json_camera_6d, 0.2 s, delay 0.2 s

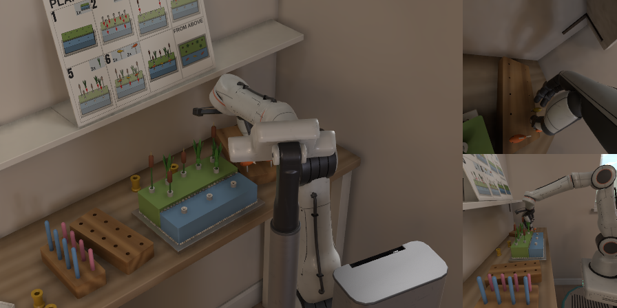R 89 -21 2133, 27 80 54, 31 -60 74, 35, tips 21 38 177, 34 94 178, 8 94 178, -14 57 94, -31 56 85. Base. Camera 1292, 0 -81 -58
{"arm": {"position": [0.089, -0.021, 2.133], "rotation": [-0.912, 0.035, 0.409, 0.307, -0.604, 0.736], "gripper": 0.035, "thumb": [0.021, 0.038, 0.177], "index": [0.034, 0.094, 0.178], "middle": [0.008, 0.094, 0.178], "ring": [-0.014, 0.057, 0.094], "little": [-0.031, 0.056, 0.085]}, "base": [0.000, 0.000, 0.000]}

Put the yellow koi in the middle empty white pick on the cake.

{"arm": {"position": [0.089, -0.021, 2.133], "rotation": [-0.912, 0.035, 0.409, 0.307, -0.603, 0.736], "gripper": 0.024, "thumb": [0.021, 0.043, 0.177], "index": [0.034, 0.088, 0.178], "middle": [0.008, 0.089, 0.178], "ring": [-0.014, 0.057, 0.094], "little": [-0.030, 0.056, 0.085]}, "base": [0.000, 0.000, 0.000]}
